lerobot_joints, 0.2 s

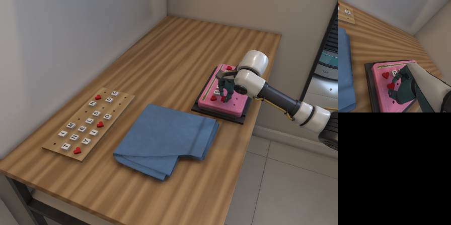R joints 40 47 72 13 -83 43, 511 -655 67, 0 -1 -100, 48 -88 1, 9, tips 15 30 124, 15 64 125, 7 45 63, -10 42 56, -22 42 51. Torso joints 259. Base. Camera 586 209 710, 12 -75 -65, -99 -16 0
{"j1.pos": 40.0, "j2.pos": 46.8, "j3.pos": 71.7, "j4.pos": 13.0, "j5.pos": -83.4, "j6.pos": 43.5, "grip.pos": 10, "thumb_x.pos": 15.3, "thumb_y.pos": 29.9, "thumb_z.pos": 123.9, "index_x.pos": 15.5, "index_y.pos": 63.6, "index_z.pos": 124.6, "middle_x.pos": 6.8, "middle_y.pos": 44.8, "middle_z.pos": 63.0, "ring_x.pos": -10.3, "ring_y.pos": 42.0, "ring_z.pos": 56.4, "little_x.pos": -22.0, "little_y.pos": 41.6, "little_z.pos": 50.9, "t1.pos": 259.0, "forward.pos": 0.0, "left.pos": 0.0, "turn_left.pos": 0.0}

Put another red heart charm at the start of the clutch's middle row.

{"j1.pos": 39.3, "j2.pos": 47.0, "j3.pos": 71.8, "j4.pos": 13.7, "j5.pos": -82.8, "j6.pos": 43.4, "grip.pos": 0, "thumb_x.pos": 16.1, "thumb_y.pos": 37.0, "thumb_z.pos": 122.0, "index_x.pos": 16.2, "index_y.pos": 56.4, "index_z.pos": 122.5, "middle_x.pos": 6.8, "middle_y.pos": 44.9, "middle_z.pos": 63.0, "ring_x.pos": -10.5, "ring_y.pos": 42.2, "ring_z.pos": 56.2, "little_x.pos": -21.4, "little_y.pos": 41.7, "little_z.pos": 51.4, "t1.pos": 259.0, "forward.pos": 0.0, "left.pos": 0.0, "turn_left.pos": 0.0}
